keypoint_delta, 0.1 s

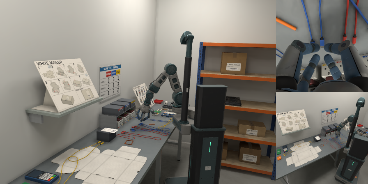R 54 665 2044, -24 94 24, -97 -24 -2, 22, tips 0 -21 158, 21 0 158, 0 21 158, -21 0 158. Base. Camera 731, 1 20 98, 100 -3 0

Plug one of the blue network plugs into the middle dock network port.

R502525501501501499493499494t500500500i500500500m500500500r500500500 B500500500
